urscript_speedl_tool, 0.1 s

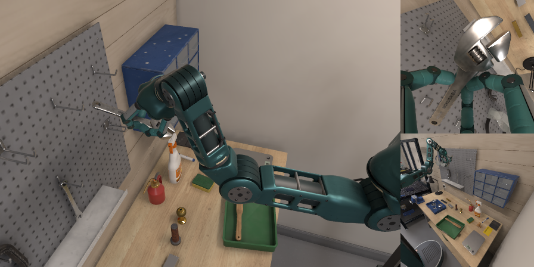R -152 473 580, -53 83 17, -1 19 -98, 12, tips 0 -29 136, 7 4 136, -5 3 136. Camera 1170, 0 65 76, 100 0 0

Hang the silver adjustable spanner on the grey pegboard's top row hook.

speedl(in_tool([-0.049, -0.032, 0.037, 0.11, -0.06, 0.04]), a=5)
rq_move(234)
set_thumb([0.000, 0.000, 0.000])
set_index([0.000, 0.000, 0.000])
set_middle([0.000, 0.000, 0.000])
